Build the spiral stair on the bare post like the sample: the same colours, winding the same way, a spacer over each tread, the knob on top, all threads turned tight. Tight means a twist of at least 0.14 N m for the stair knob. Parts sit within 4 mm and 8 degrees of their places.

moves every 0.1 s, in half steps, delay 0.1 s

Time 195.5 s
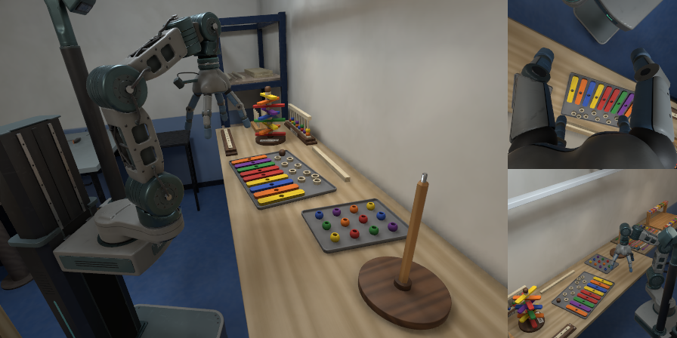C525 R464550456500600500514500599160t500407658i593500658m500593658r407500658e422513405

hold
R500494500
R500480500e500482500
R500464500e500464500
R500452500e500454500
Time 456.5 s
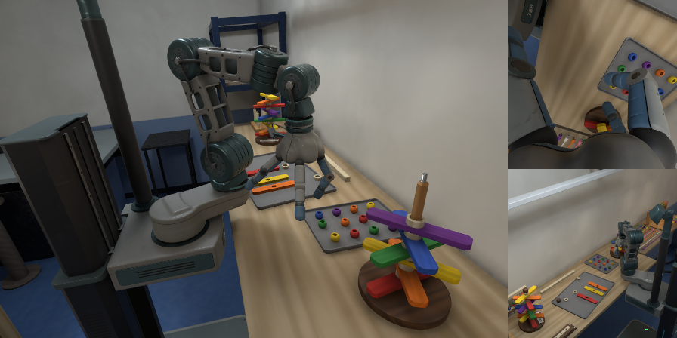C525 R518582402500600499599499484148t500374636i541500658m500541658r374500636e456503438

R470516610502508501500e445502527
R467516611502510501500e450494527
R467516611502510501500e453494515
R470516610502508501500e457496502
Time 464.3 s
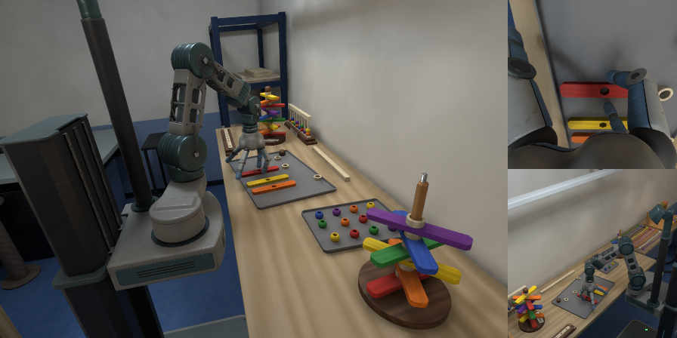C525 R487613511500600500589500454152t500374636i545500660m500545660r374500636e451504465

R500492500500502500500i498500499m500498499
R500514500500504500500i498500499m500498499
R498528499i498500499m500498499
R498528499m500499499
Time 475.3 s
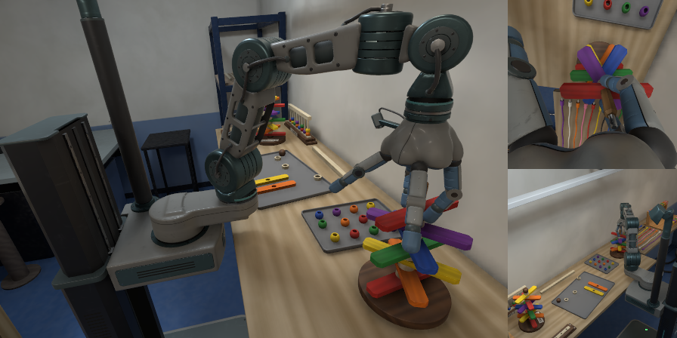C525 R560568355500600500590500456140t500374636i532500663m500532663r374500636e501506397

Ri495500499
Rm500494499
Ri494500499
hold
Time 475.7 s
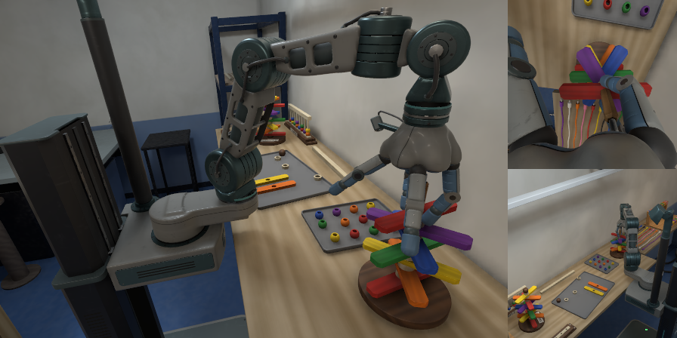C525 R560568355500600500590500456139t500374636i532500663m500532663r374500636e501506397

hold
Ri504500499m500504499
hold
Ri504500499m500504499
Ri504500499m500504499
Ri504500499m500504499
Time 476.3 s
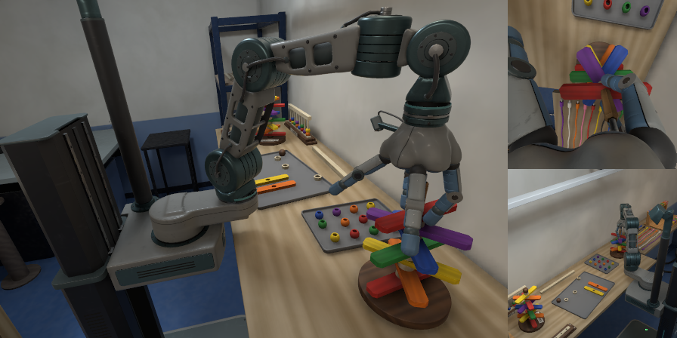C525 R559568355500600500590500456143t500374636i535500662m500535662r374500636e501506397

Ri504500499m500504499
Ri504500499m500504499
Ri504500499m500504499
Ri504500499m500504499
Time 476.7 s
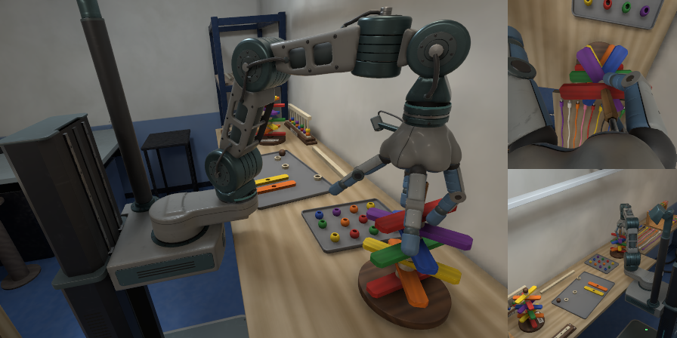C525 R559568355500600500590500456147t500374636i540500661m500540661r374500636e501506397

Ri504500499m500504499
Ri503500499m500503499
Ri501500499m500501499
Ri500500499m500500499
R493496497i497500498m500497498
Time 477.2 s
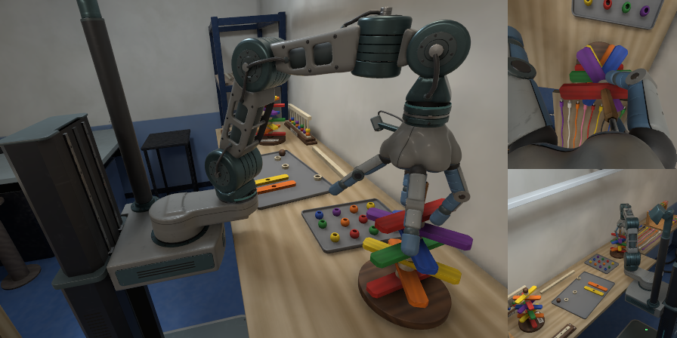C525 R559568355500600500590500456152t500374636i544500660m500544660r374500636e501506397

R477492492i497500498m500497498
R454482485
R427470476
R414468486
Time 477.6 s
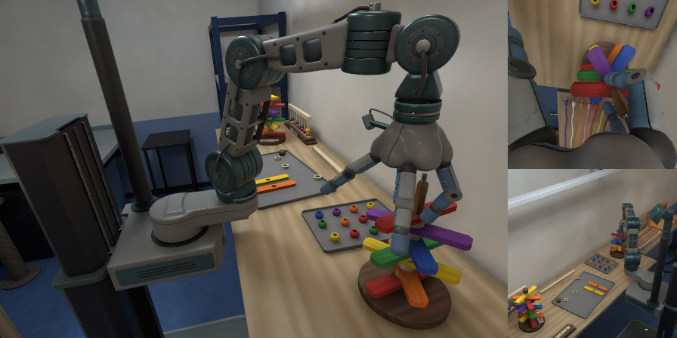C525 R553566353500600500590500456148t500374636i541500658m500541658r374500636e498505397

R418476510
R437490545499500502500
R461506579
R474518601
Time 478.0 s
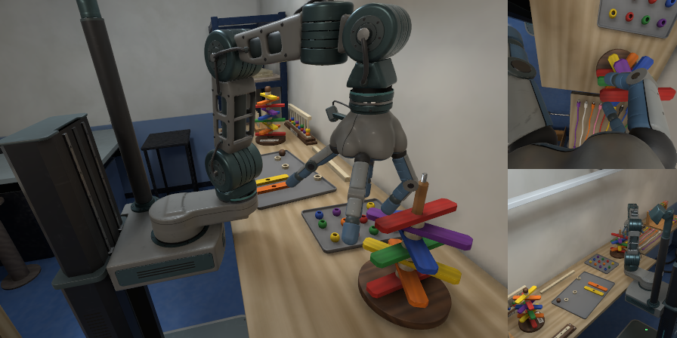C525 R538562357501600500590499456148t500374636i541500658m500541658r374500636e487501405

R481524610
R484524612
R484524612
R485526610
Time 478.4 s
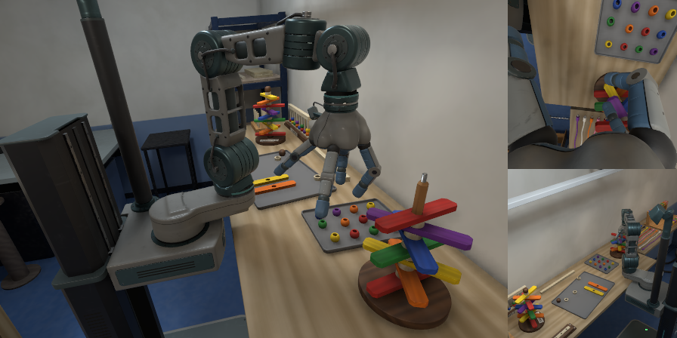C525 R534567380500600499590499456148t500374636i541500658m500541658r374500636e476500421

R485526610
R485524610
R485524610
R485524610
